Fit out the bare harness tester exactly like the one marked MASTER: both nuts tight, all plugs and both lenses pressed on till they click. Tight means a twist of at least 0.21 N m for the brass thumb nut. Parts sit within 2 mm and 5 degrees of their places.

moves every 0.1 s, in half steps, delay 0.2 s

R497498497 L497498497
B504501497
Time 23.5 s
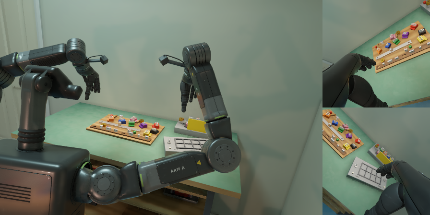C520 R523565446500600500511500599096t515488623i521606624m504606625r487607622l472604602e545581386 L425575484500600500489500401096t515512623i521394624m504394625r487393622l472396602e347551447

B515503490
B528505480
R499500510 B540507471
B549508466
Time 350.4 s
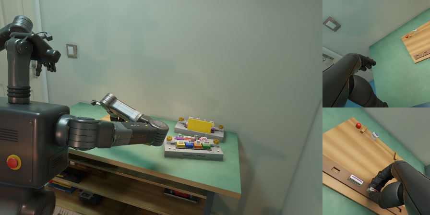C520 R443639533500600500531500595002t515538624i524555626m506555625r491540558l479540553e499608465 L363560508500600500486500401096t515512623i521394624m504394625r487393622l472396602e292549493

R598442456500488500500
R617452450500488500500i496488495r500501499l500501499
R623464446500488500500
R628470444500488500500
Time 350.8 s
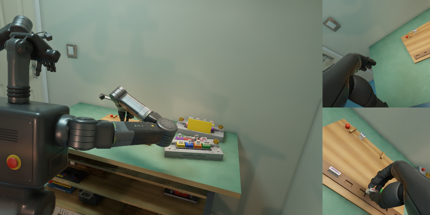C520 R457627527500600500525500597002t514538624i525553626m506556625r490540557l478541552e508602456 L363559507500600500486500401096t515512623i521394624m504394625r487393622l472396602e292549493

R626474443500488500500t504523491r500502499
R628478444500488500500
R626482445499490502500
R628486444500490500500
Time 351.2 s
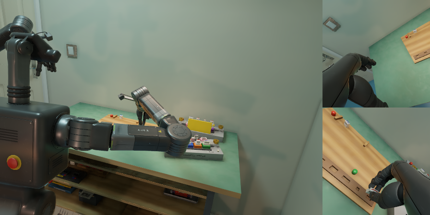C520 R483622516500600500517500599002t514538624i524554626m506556625r490542556l478542551e518595429 L363559507500600500486500401096t515512623i521394624m504394625r487393622l472396602e292549493

R626488445500490500500
R628492444500488500500
R626498445500488500500e489472430
R621506447501488498500e490486450
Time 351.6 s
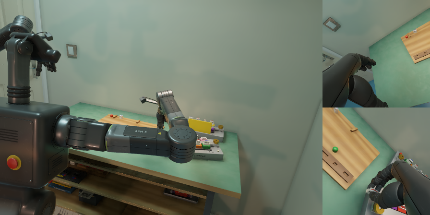C520 R508620504499600500510500600002t515538624i525554626m506556625r490543556l478542551e519586406 L363559507500600500486500401096t515512623i521394624m504394625r487393622l472396602e292549493

R598516456501488498500
R563528471501488498500
R531530485
R508516494
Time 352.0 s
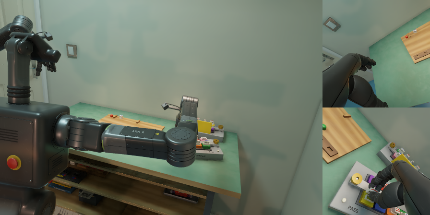C520 R530622495499600501501499600002t515538624i525554626m506556625r490543556l478542551e517582395 L363559507500600500486500401096t515512623i521394624m504394625r487393622l472396602e292549493

hold
hold
hold
hold
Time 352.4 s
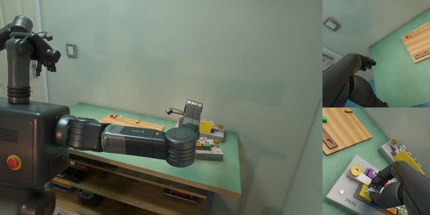C520 R533625494500600501499499600002t515538624i525554626m506556625r490543556l478542551e517582394 L363559507500600500486500401096t515512623i521394624m504394625r487393622l472396602e291549493

hold
hold
R496496501
R496496501500498500500
R497498501
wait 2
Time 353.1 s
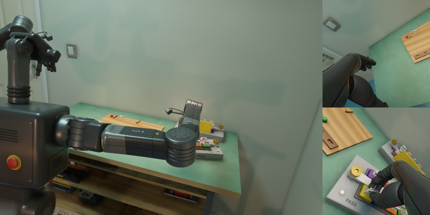C520 R532625494500600500498500600002t515538624i525554626m506556625r490543556l478542551e517582394 L363559507500600500486500401096t515512623i521394624m504394625r487393622l472396602e291549493

R500498500502508501500
R499498502504514501500i496487494
R499498502504512501500
hold
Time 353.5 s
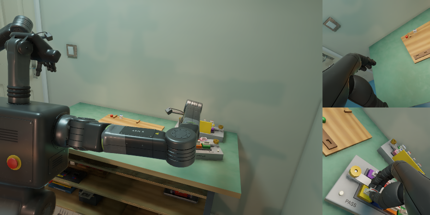C520 R533626494499600501501499600002t515538624i524554626m506556625r490543556l478542551e517582394 L363559507500600500486500401096t515512623i521394624m504394625r487393622l472396602e291549493

R498502499
R498506499
R498508499
R498506499
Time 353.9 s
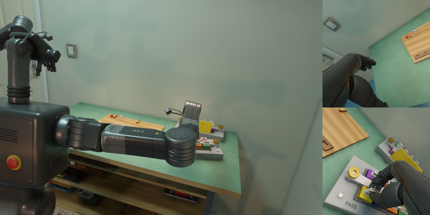C520 R533626495499600502505498600002t514538624i523554626m506556625r490543556l478542551e517582394 L363559507500600500486500401096t515512623i521394624m504394625r487393622l472396602e291549493

R498506499
hold
hold
hold
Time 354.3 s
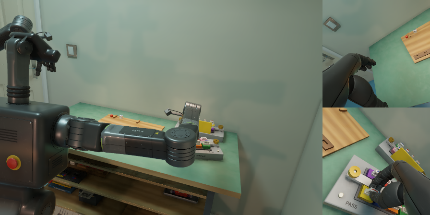C520 R533627495499600503505497600002t514538624i523554626m506556625r490543556l478542551e517581393 L363559507500600500486500401096t515512623i521394624m504394625r487393622l472396602e292549493

R499512497
R499522497501500498500
R499528496
R501530496
R501528498
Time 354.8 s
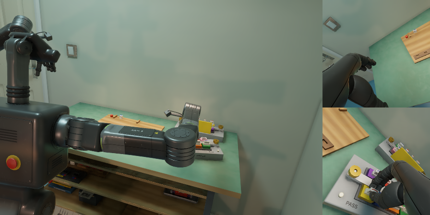C520 R533628494500600504505496600002t514538624i523554625m506555625r490543556l478542551e517581393 L363559507500600500486500401096t515512623i521394624m504394625r487393622l472396602e292549493

hold
R499514497t503523490i498488495
R498504499
R498498499
R498494499
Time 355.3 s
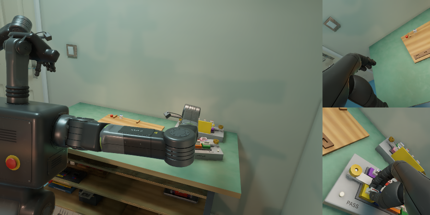C520 R533629494500600504505496600002t514538624i523554625m506556625r490543556l478542551e517581393 L363559507500600500486500401096t515512623i521394624m504394625r487393622l472396602e292549493

hold
hold
hold
hold
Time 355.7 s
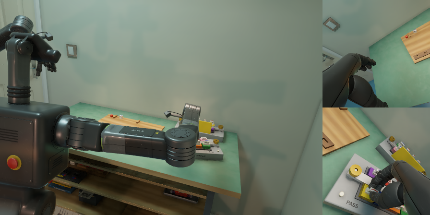C520 R533629494500600503505497600002t514538624i525554626m506556625r490543556l478542551e517581393 L363559507500600500486500401096t515512623i521394624m504394625r487393622l472396602e292549493

Rt502512496i498494497m500494497
Rt501500500i500499500m500499500
Rt500499500i500501500m500501500
Rt500498500i500501500m500502500
Rt500498500i500502500m500502500
Rt500498500i500503500m500503500
Rt500496500i500507500m500505500r500500503l501498502
Ri499505500m500503500r500499504l501497503
